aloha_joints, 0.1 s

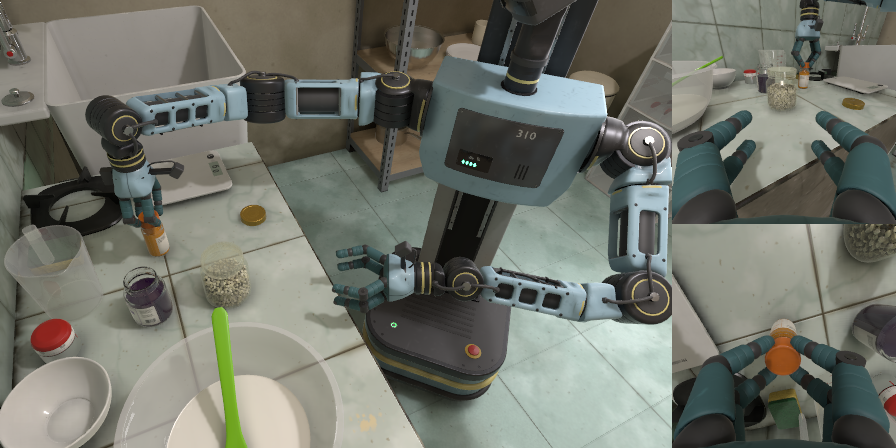R joints 83 73 -65 54 -103 103 130, 446 -624 100, 0 0 -100, 88 48 0, 15, tips 19 -17 129, 19 14 128, -19 13 128, -19 -15 128. L joints 54 17 -82 101 23 -12 122, 421 -219 72, 26 -96 -13, -96 -27 0, 65, tips 18 41 131, 19 -41 131, -19 -41 131, -19 40 131. Torso joints 462. Camera 931 -73 731, -68 -22 -70, -35 94 4
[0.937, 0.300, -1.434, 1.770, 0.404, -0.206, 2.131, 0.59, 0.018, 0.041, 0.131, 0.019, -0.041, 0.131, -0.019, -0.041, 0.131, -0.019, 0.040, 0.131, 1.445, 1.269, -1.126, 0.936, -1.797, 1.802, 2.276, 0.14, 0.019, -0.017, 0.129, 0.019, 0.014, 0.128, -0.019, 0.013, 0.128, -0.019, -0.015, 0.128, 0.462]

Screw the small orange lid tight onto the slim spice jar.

[0.937, 0.300, -1.434, 1.770, 0.404, -0.206, 2.131, 0.74, 0.018, 0.054, 0.131, 0.019, -0.054, 0.131, -0.019, -0.054, 0.131, -0.019, 0.054, 0.131, 1.444, 1.269, -1.126, 0.936, -1.796, 1.801, 2.276, 0.00, 0.019, -0.011, 0.127, 0.020, 0.001, 0.122, -0.018, 0.002, 0.123, -0.018, -0.001, 0.122, 0.462]
